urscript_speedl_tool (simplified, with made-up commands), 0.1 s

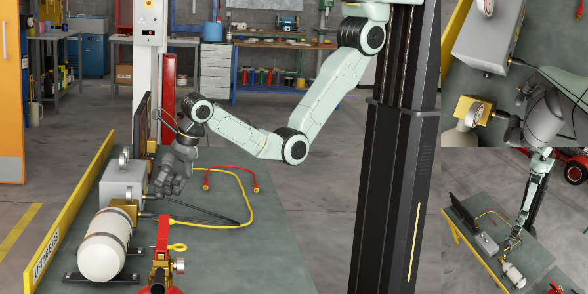R -147 530 1490, -39 72 -57, 6 64 77, 10, tips 21 36 127, 23 79 130, 8 53 78, -13 51 69. Base. Camera 632, 1 25 97, 100 -5 0

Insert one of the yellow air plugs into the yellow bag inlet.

speedl(in_tool([0.057, 0.185, -0.156, -0.22, -0.01, -0.19]), a=5)
rq_move(213)
set_thumb([0.000, 0.000, 0.000])
set_index([0.000, 0.000, 0.000])
set_middle([0.000, -0.005, 0.019])
set_ring([0.001, -0.008, 0.014])
set_base([0.000, 0.000, 0.00])
